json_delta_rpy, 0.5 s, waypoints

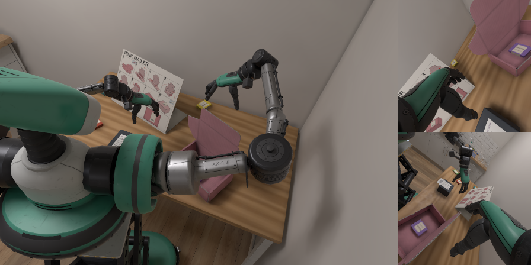R 379 -418 365, -1 1 -100, 37 93 1, 96, tips 15 -13 123, 21 106 124, 4 106 125, -12 107 122, -28 104 102. L 430 -107 204, 1 0 -100, -59 81 0, 88, tips 15 4 124, 21 -98 125, 4 -98 125, -12 -99 122, -27 -97 106. Base. Camera -298 -331 937, 67 -1 -74, 5 -100 6

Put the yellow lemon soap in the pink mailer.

{"right": {"position": {"x": -0.2, "y": 0.9, "z": 0.4}, "rotation": {"roll": -0.1, "pitch": 0.0, "yaw": 0.0}, "thumb": {"thumb_x": 0.1, "thumb_y": 0.8, "thumb_z": 0.2}, "index": {"index_x": -0.1, "index_y": -0.4, "index_z": -0.1}, "middle": {"middle_x": -0.2, "middle_y": -0.1, "middle_z": -0.1}, "ring": {"ring_x": -0.1, "ring_y": 0.0, "ring_z": 0.0}, "little": {"little_x": 0.0, "little_y": -0.2, "little_z": 0.2}}, "left": {"position": {"x": -0.2, "y": 0.7, "z": 0.1}, "grip": 0.92, "thumb": {"thumb_x": -0.1, "thumb_y": 0.1, "thumb_z": 0.0}, "middle": {"middle_x": -0.1, "middle_y": -0.6, "middle_z": -0.4}, "ring": {"ring_x": 0.0, "ring_y": -0.5, "ring_z": 0.0}, "little": {"little_x": -0.6, "little_y": -1.3, "little_z": -0.7}}, "base": {"forward": 15.6, "left": 31.5, "turn_left": 17.5}}
